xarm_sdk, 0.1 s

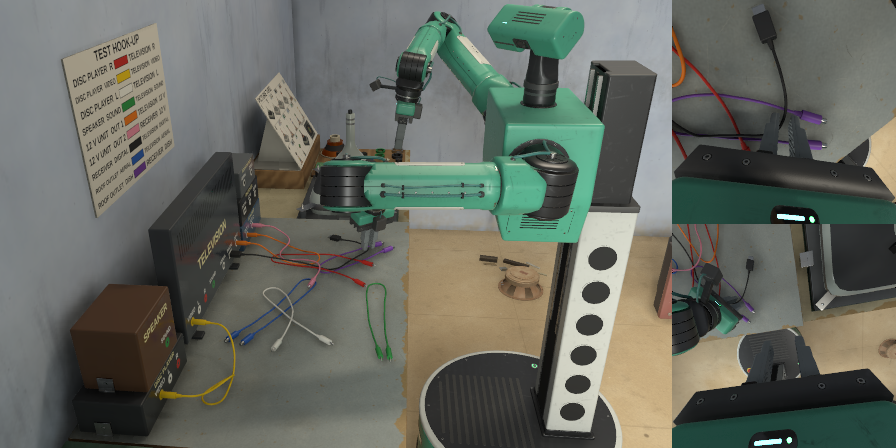R 372 -198 268, 15 1 -99, 0 -100 -1, 30. L 447 -55 23, 12 -17 -98, -80 -60 0, 13. Base. Camera 357 1402 809, 11 -89 -44, -99 -11 -2
right.set_servo_cartesian([371.9, -198.5, 268.3, -179.3, -8.6, -0.2])
right.set_gripper_position(230)
left.set_servo_cartesian([446.9, -54.6, 23.3, -179.9, -12.0, -53.5])
left.set_gripper_position(103)
base.move(0.0, 0.0, 0.0)

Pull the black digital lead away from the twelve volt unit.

right.set_servo_cartesian([372.3, -198.5, 268.5, -179.3, -8.6, -0.2])
left.set_servo_cartesian([445.9, -54.7, 23.2, -179.9, -11.9, -53.7])
left.set_gripper_position(161)
base.move(-0.1, 0.0, 0.0)
